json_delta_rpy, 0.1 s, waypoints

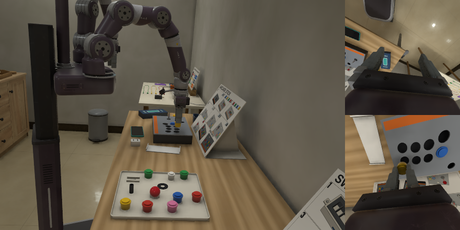R 442 -168 977, 0 -1 -100, 34 94 -1, 23. L 235 372 1169, 0 0 -100, 0 100 0, 94. Base. Camera -138 -1321 1380, 41 87 -28, 91 -41 7

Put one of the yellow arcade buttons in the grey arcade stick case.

{"right": {"position": {"x": 24.0, "y": 63.7, "z": -5.9}, "rotation": {"roll": 0.5, "pitch": -0.4, "yaw": 0.5}, "grip": 0.00}, "left": {"position": {"x": -0.1, "y": 0.4, "z": -0.1}, "rotation": {"roll": -0.1, "pitch": -0.1, "yaw": 0.0}}, "base": {"forward": -0.1, "left": 0.1, "turn_left": 0.0}}
